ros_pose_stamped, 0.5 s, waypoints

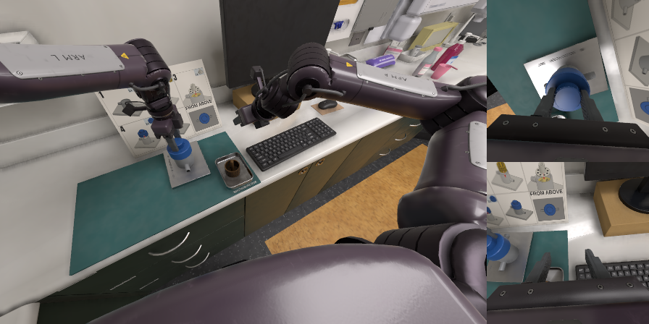R 561 -155 203, 69 17 -71, 25 -97 0, 60. L 585 92 132, 0 0 -100, 97 -25 0, 43. Base. Camera 128 -22 548, 59 -17 -79, -28 -96 0
right_pose: {position: {x: 0.5613, y: -0.1552, z: 0.2028}, orientation: {x: -0.916, y: -0.117, z: -0.380, w: 0.046}}
right_gripper: {position: 0.0595}
left_pose: {position: {x: 0.5849, y: 0.0919, z: 0.1320}, orientation: {x: -0.791, y: -0.612, z: -0.001, w: 0.001}}
left_gripper: {position: 0.0427}
base: {forward: 0.0000, left: 0.0000, turn_left: 0.000}

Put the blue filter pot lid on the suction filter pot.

right_pose: {position: {x: 0.5614, y: -0.1555, z: 0.2031}, orientation: {x: -0.916, y: -0.118, z: -0.380, w: 0.047}}
left_pose: {position: {x: 0.5854, y: 0.0913, z: 0.1323}, orientation: {x: -0.875, y: -0.483, z: -0.001, w: 0.002}}
left_gripper: {position: 0.0577}
base: {forward: 0.0000, left: 0.0002, turn_left: 0.000}
